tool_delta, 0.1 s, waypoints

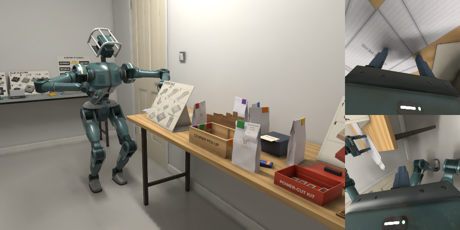R -478 351 1831, 62 71 35, -62 71 -35, 0. L -71 422 1957, 0 100 0, 10 0 -100, 75. Base. Camera 435, 0 22 97, 100 0 0

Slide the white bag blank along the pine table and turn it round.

R501500499499500500500 L498499495499499499500 B500500500
